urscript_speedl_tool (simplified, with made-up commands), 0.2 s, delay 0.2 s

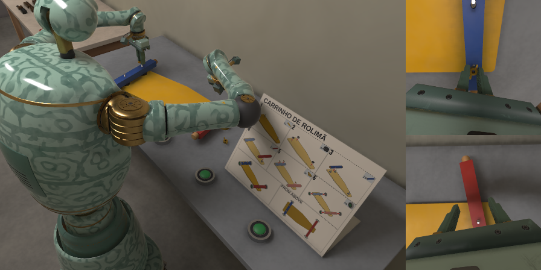R 105 739 1066, 27 89 37, 80 0 -59, 63. L -291 760 1374, 0 100 0, -64 0 77, 16. Base. Camera 1648, 0 67 74, 100 -1 0

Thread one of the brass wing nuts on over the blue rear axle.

right: speedl(in_tool([0.000, 0.000, 0.000, 0.00, 0.00, 0.00]), a=5)
right: rq_move(109)
left: speedl(in_tool([-0.004, 0.002, 0.026, 0.00, 0.00, 0.00]), a=5)
left: rq_move(254)
set_base([0.000, 0.000, 0.00])
